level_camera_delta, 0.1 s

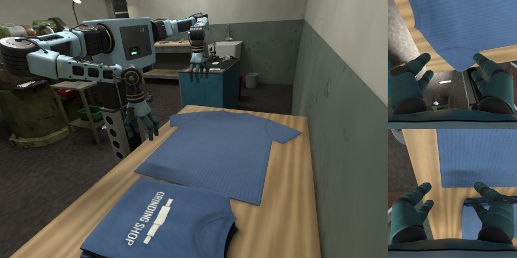R -218 375 686, 0 100 0, 92 0 -40, 73, tips 19 -44 131, 19 46 131, -19 46 131, -19 -46 131. L 13 286 1117, 0 100 0, -58 0 -82, 73, tips 19 44 131, 19 -46 131, -19 -46 131, -19 46 131. Base. Camera 536, -3 47 88, 100 6 0

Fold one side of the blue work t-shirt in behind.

R498511498500500500480t500512500i500489500m500489500r500511500 L485520503500517500481t500489500i500511500m500511500r500489500
